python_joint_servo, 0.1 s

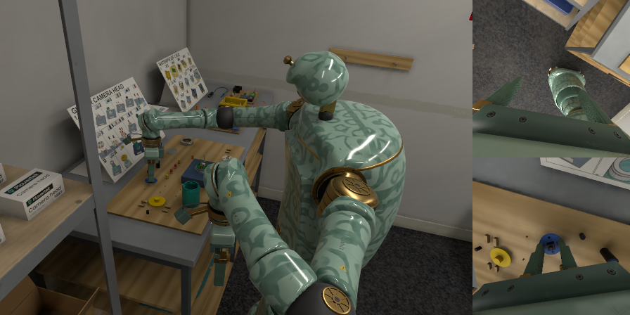R joints 77 34 -63 71 112 -110 54, 601 -234 889, 2 18 -98, 22 -96 -17, 29. L joints 109 70 -85 138 143 -120 109, 341 271 1021, 0 0 -100, -1 -100 0, 110. Torso joints 285. Base. Camera 359 801 1586, -5 -87 -50, -100 2 8
right.servo_j([1.348, 0.595, -1.099, 1.236, 1.949, -1.921, 0.950])
right.gripper.move(0.029)
left.servo_j([1.899, 1.230, -1.476, 2.410, 2.498, -2.086, 1.897])
left.gripper.move(0.110)
torso.move(0.285)
base.move(0.000, 0.000, 0.000)

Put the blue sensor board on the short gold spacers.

right.servo_j([1.348, 0.593, -1.100, 1.231, 1.948, -1.921, 0.948])
right.gripper.move(0.009)
